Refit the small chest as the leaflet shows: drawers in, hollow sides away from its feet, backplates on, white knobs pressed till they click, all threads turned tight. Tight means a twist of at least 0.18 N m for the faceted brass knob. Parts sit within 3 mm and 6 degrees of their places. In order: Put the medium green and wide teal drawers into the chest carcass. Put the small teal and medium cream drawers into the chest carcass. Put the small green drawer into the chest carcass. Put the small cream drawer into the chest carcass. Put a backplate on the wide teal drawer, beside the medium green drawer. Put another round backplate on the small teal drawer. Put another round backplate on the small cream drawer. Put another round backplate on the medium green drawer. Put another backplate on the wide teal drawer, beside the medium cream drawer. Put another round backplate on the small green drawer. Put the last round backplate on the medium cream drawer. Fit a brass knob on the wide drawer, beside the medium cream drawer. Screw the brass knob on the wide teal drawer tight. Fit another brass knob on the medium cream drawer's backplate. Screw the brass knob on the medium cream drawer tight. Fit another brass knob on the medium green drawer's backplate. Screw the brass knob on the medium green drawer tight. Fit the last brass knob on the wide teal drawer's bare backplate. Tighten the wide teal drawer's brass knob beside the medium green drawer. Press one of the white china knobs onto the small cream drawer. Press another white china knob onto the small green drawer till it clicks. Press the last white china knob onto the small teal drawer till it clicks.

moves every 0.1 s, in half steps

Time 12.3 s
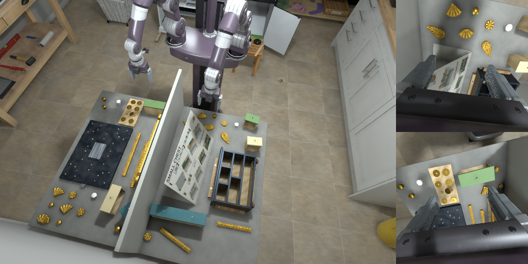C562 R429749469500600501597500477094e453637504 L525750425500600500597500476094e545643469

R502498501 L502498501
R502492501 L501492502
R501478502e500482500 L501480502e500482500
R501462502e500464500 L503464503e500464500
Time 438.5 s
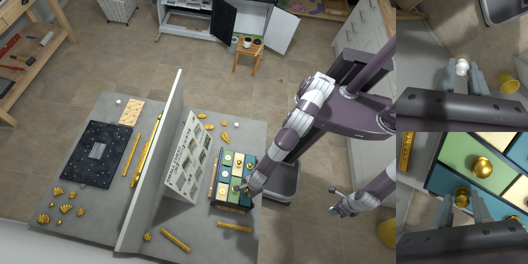C562 R574788320500600500452500588032e598674353 L667770292500600499579500561026e692658329

R503498501
hold
R503498501498504501500
R503498501498516501500
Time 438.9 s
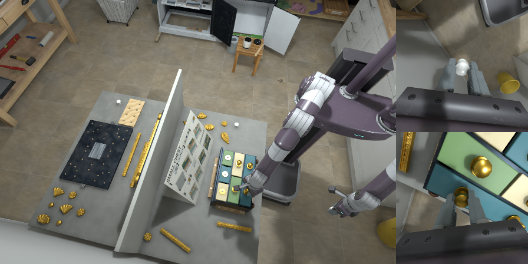C562 R574788320500600500454500589026e598673353 L667770293500600499579500561026e692658329

R503500501500536500500
R503500501499566498500
R503500501499592498500
R501500502499606498500
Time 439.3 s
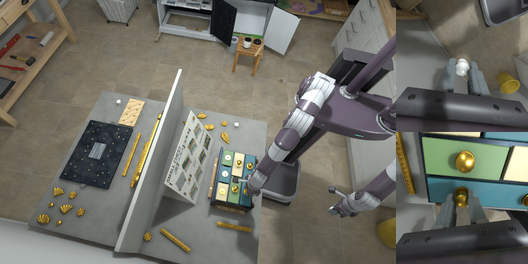C562 R574788320500600500504500600026e598674353 L667770293500600499579500561026e692658329

R501500502498610501500
R503500501498610501500
R503500501497608499500
R503500501497608499500
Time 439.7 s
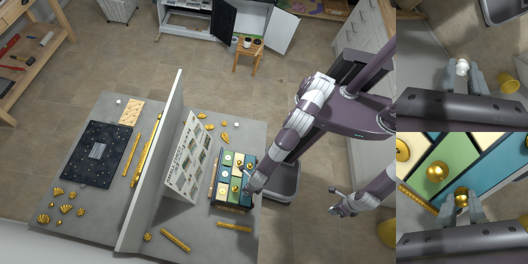C562 R574788320500600500574500567026e599674353 L667770293500600499579500561026e692658328

R503500501499610498500
R503500501500610500500
R503500501500608500500
R503500501499608498500
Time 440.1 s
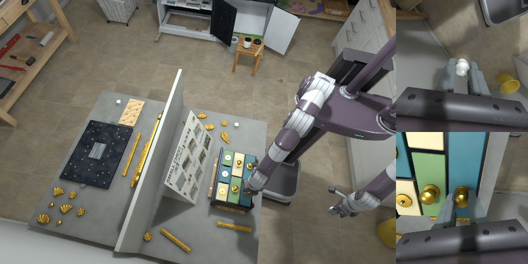C562 R574788320499600501600501495026e599674352 L667770293500600499579500561026e692658328

R503498501499610498500
R503498501499610498500
R503498501497610499500
R503498501497608499500
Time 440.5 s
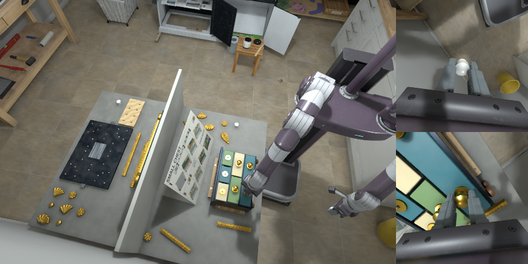C562 R574788320500600501573501432026e599674352 L667770292500600499579500561026e692658329

R503498501497608499500
R503498501499608498500
R503498501499608498500
R503498501498610501500
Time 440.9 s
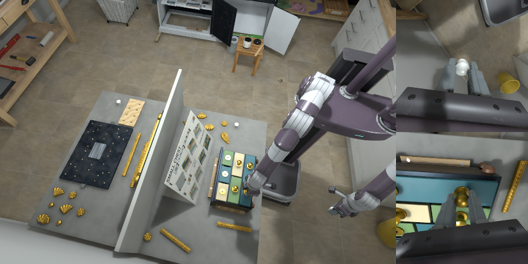C562 R574788320501600501494501400026e598674352 L667770292500600499579500561026e692658329

R503498501498610501500
R503498501498608501500
R503498501497608499500
R503498501497608499500
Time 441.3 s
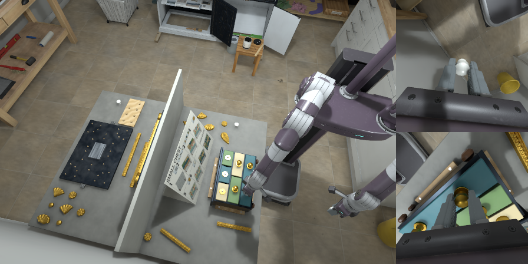C562 R574788320501600500425501434026e598674353 L667770293500600499579500561026e692658329

R503498501498610501500
R503498501500608500500
R503498501500610500500
R503498501500610500500
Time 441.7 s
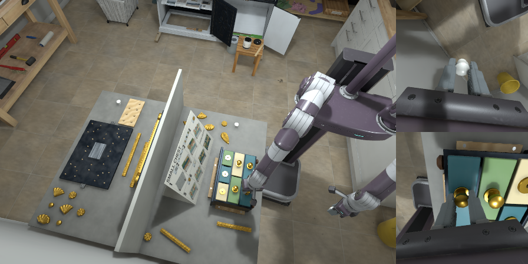C562 R574788320501600500400501507026e598674353 L667770293500600499579500561026e692658329

R503498501500602500500
R503498501500564500500
R503498501500526500500
hold
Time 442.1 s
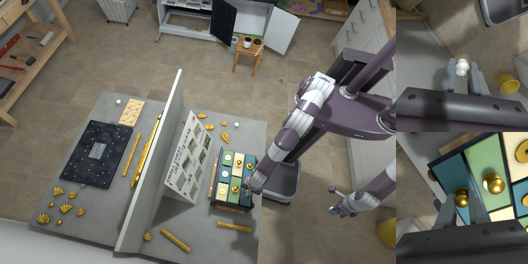C562 R574788320500600500411500545026e598674353 L667770293500600499579500561026e692658329

hold
R503498501500500500510
hold
hold
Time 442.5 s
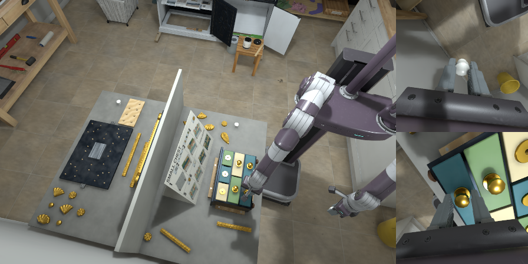C562 R574788320500600500411500545036e598674353 L667770292500600499579500561026e692658329

hold
R503498501498492501500
R503498501500454500500
R503496503500414500500
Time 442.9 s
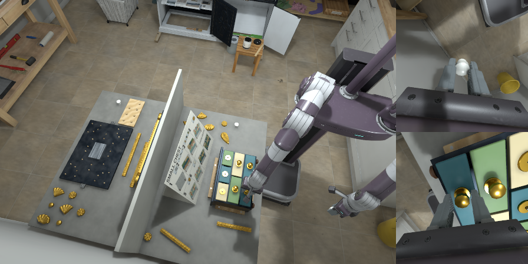C562 R574788320500600500403500524036e598674353 L667770293500600499579500561026e692658329

R503496501500394500500
R503498501501388502500
R501498502501388502500
R503498501500388500500
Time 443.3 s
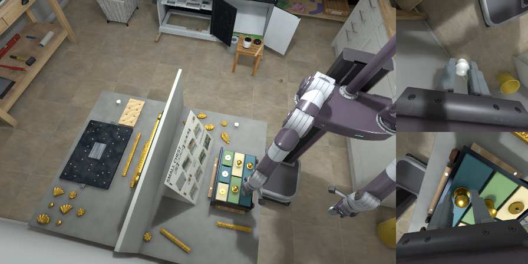C562 R574788320500600500415500447036e598674353 L667770292500600499579500561026e692658329

R503498501500390500500
R503498501500388500500
R503498503501388502500
R503496501501390502500
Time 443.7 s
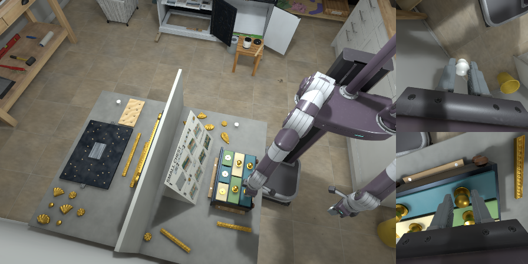C562 R574788320500600501480501402036e598674353 L667770293500600499579500561026e692658329

R503496501500390500500
R501498502500390500500
R501498502501388502500
R503498501501388502500
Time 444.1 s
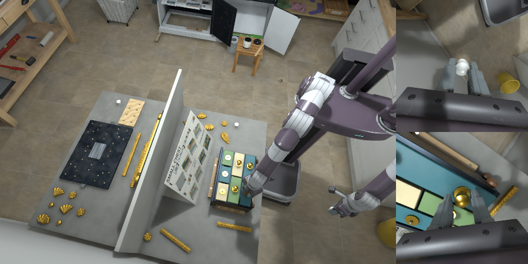C562 R574788320500600500557500418036e598674353 L667770293500600499579500561026e692658329

R503498501500388500500
R503498503500390500500
R503496501501388502500
R503498501501388502500
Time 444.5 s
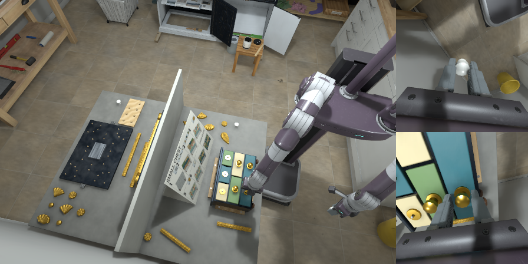C562 R574788320500600500599500484036e598674353 L667770293500600499579500561026e692658329

R503498501501388502500
R503498501501390502500
R503496501501388502500
R503496501501390502500
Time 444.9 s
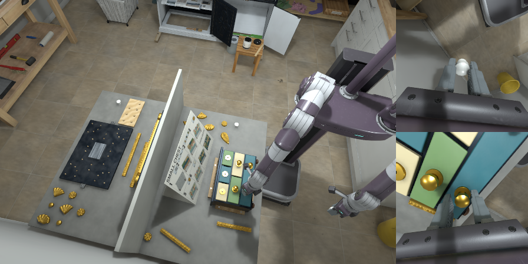C562 R574788320499600500580501560036e598674353 L667770292500600499579500561026e692658329

R503498501500388500500
R503498503500388500500
R503498501501388502500
R503498501501390502500
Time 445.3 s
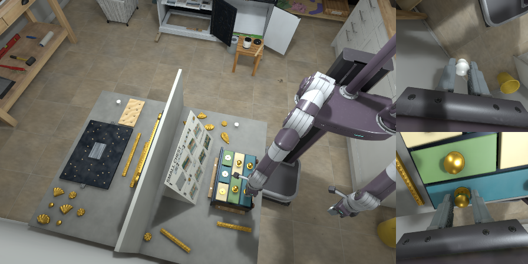C562 R574788320500600500511500599036e598674353 L667770293500600499579500561026e692658329

R503498501501388502500
R503496501500396500500
R503496501500434500500
hold
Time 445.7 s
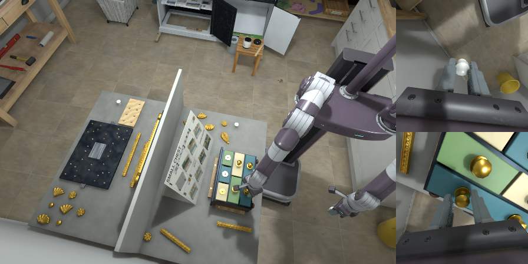C562 R574788319500600500454500589036e598674353 L667770292500600499579500561026e692658329

hold
R503498503500500500500
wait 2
R503498501498500501464
hold
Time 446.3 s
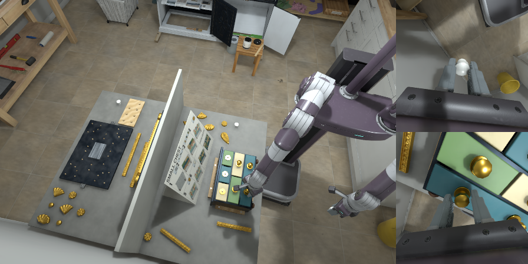C562 R574788320500600499453501588026e598674353 L667770292500600499579500561026e692658329

hold
hold
R501498502500504500500
R501498502500516500500
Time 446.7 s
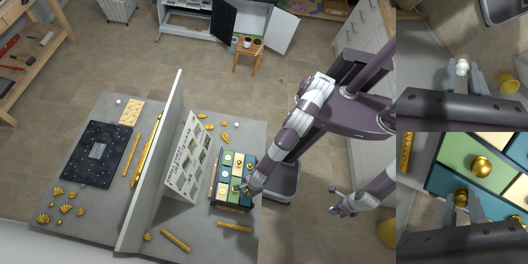C562 R574788320500600499455501590026e598674353 L667770292500600499579500561026e692658329

R503500501500536500500
R503500501500566500500
R501500502500592500500
R501500502500606500500
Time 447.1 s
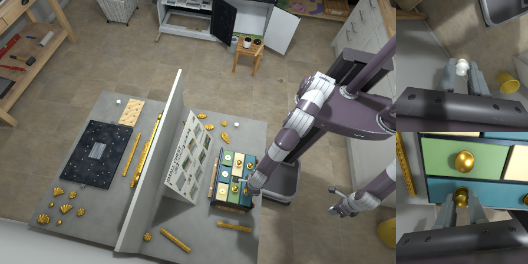C562 R574788320500600500506500600026e598674353 L667770292500600499579500561026e692658329

R501500502499608498500
R501500502499608498500
R501500502499608498500
R501500502500610500500
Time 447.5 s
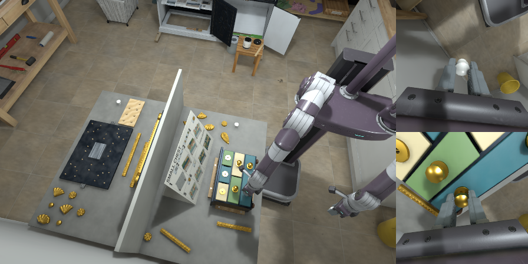C562 R574788320500600500575500566026e598674353 L667770292500600499579500561026e692658329

R501498502500610500500
R503498503500608500500
R503498503499608498500
R503498503497608499500
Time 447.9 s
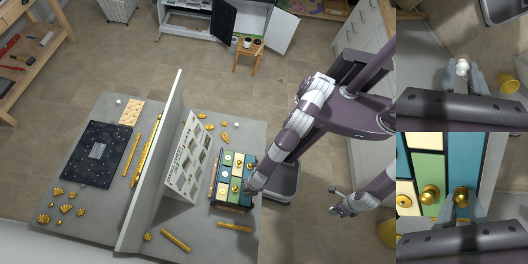C562 R574788320500600500600500494026e599674352 L667770292500600500579500561026e692658329

R503498503497610499500
R503498503499610498500
R503498503499608498500
R503498503499608498500
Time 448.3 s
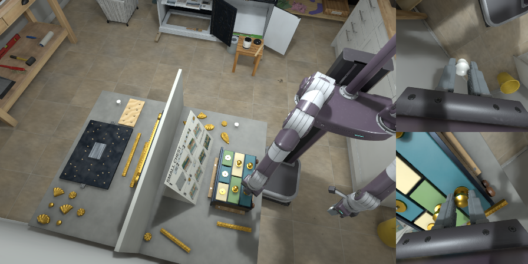C562 R574788320500600501566501425026e598674352 L667770292500600499579500561026e692658329

R503498503499608498500
R503498503499608498500
R503498501497608499500
R503498501497610499500
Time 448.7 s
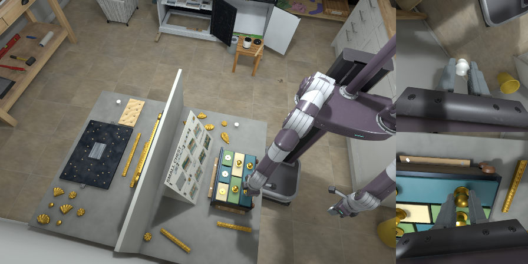C562 R574788320500600501494501400026e598674352 L667770292500600499579500561026e692658329

R503498501497610499500
R503498501498608501500
R503498501500608500500
R503498501498608501500
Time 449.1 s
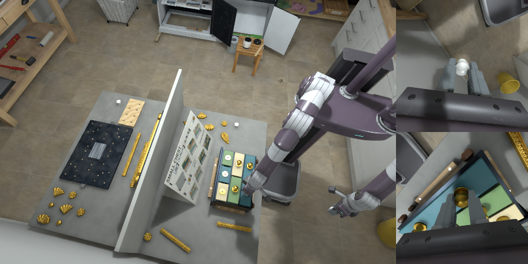C562 R574788320501600501425501434026e598674353 L667770293500600499579500561026e692658329

R503498501498608501500
R503498501497608499500
R503498501497610499500
R503498501500608500500
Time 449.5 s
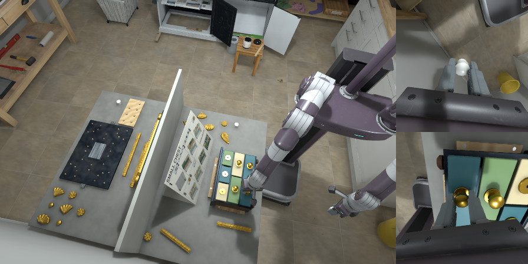C562 R574789320500600499400500507026e598674353 L667770293500600499579500561026e692658329

R503498501500600500500
R503498501500566500500
hold
hold
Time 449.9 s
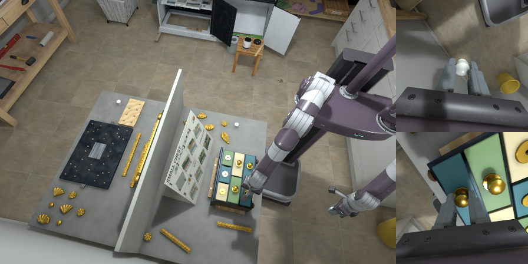C562 R574789320500600500410500544026e598674353 L667770293500600499579500561026e692658329

hold
R503498501500500500510
hold
hold
hold
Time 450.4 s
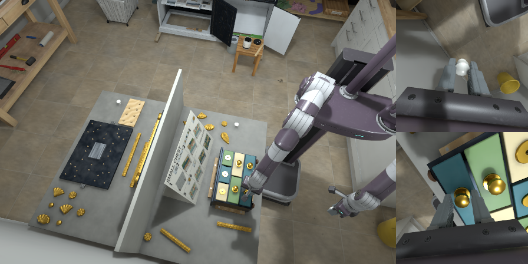C562 R574789320500600500410500544036e598674353 L667770292500600499579500561026e692658329

R503496501500476500500
R503496501500434500500
R503498501500404500500
R503498501500394500500
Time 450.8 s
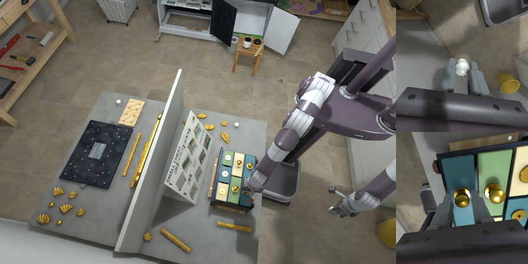C562 R574788320500600500400500506036e598674353 L667770293500600499579500561026e692658329

R503498501500392500500
R501498502501392502500
R501498504501390502500
R503498501500392500500
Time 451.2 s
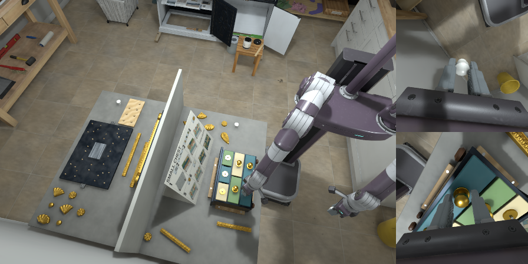C562 R574789320500600500426500433036e598674353 L667770292500600499579500561026e692658329

R503498501500392500500
R503498501500392500500
R503496501501392502500
R503496501501392502500
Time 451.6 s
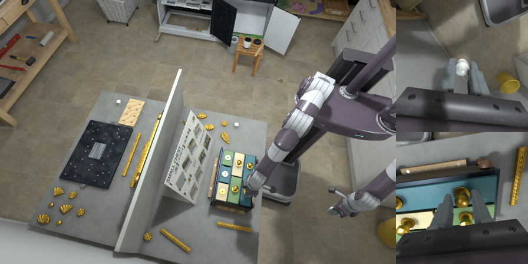C562 R574789320500600501494501400036e598674353 L667770293500600499579500561026e692658329

R503498501500390500500
R503498503500390500500
R503498501501392502500
R503498501501394502500
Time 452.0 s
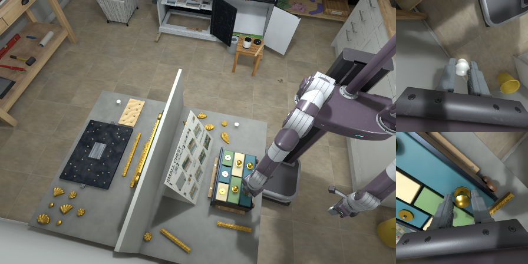C562 R574789320500600500567500426036e598674353 L667770293500600499579500561026e692658329

R503498501500416500500
R503496501500456500500
hold
R503498503
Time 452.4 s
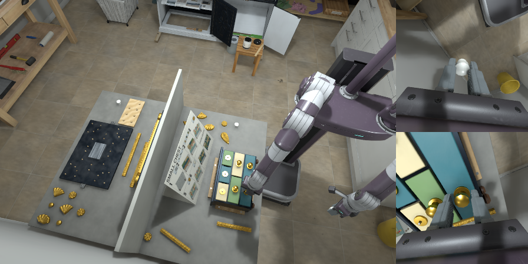C562 R574788320500600500590500456036e598674352 L667770293500600499579500561026e692658329

hold
R501498502500500500464
hold
hold
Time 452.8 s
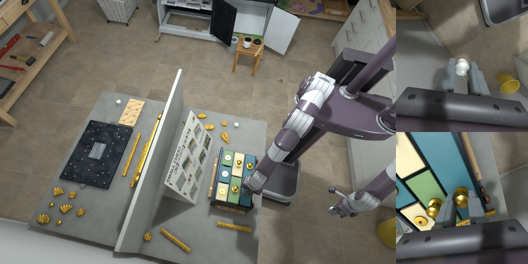C562 R574789320500600500590500456026e598674353 L667770293500600499579500561026e692658329

hold
R503498501500510500500
R503498501500524500500
R503498501500548500500
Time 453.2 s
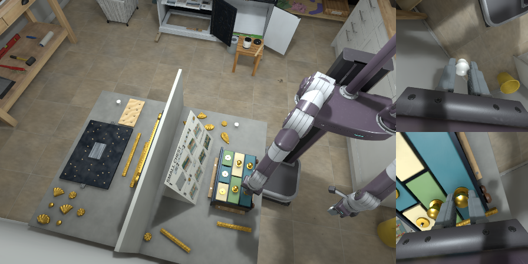C562 R574789320500600500588500452026e598674352 L667770293500600499579500561026e692658329

R503498501500576500500
R503498501500594500500
R503498501500598500500
R503498501499600498500
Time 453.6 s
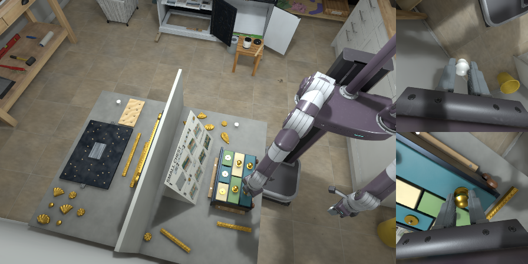C562 R574789320500600501541501409026e598674352 L667770293500600499579500561026e692658329

R503498501497600499500
R503498501498600501500
R503498501498600501500
R503498501497600499500
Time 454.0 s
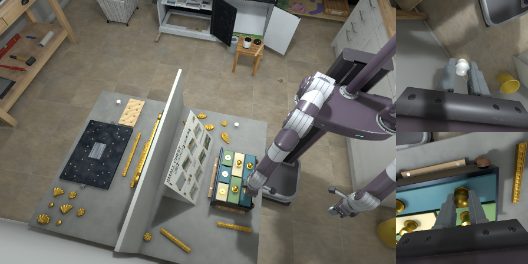C562 R574789320500600501470501405026e598674352 L667770292500600499579500561026e692658329

R503498501497602499500
R503498501500602500500
R503498501500602500500
R503498501500580500500
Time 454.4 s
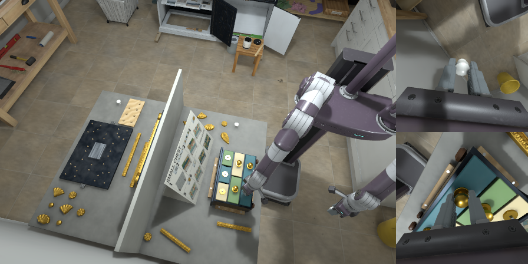C562 R574789320501600500414501448027e598674353 L667770293500600499579500561026e692658329

R503498501498542501500
hold
R503498503500502500500
hold
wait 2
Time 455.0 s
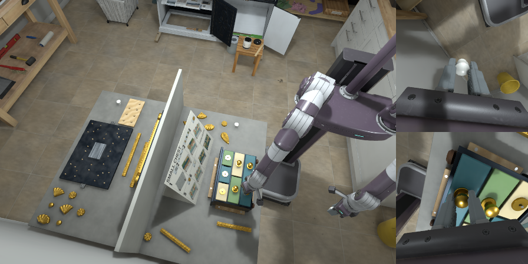C562 R574789320501600500406500465026e598674353 L667770292500600499579500561026e692658329

R503498503500500500516
hold
hold
R500496500
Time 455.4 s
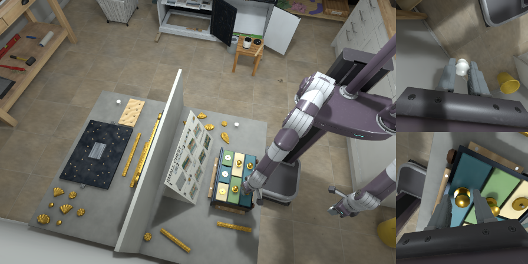C562 R574789320501600500406501465042e598674353 L667770293500600499579500561026e692658329

R500492500500502500500
R503472503500510500500
R505452513500522500500
R504444543500542500500
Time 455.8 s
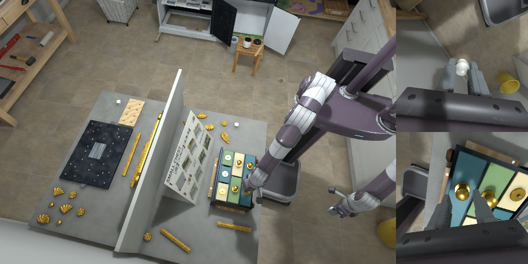C562 R574782321501600500403500475042e599669354 L667770292500600500579500561026e692658329

R503452577500560500500
R502468603500560500500
R499484614502552499500
R500496616502542499500
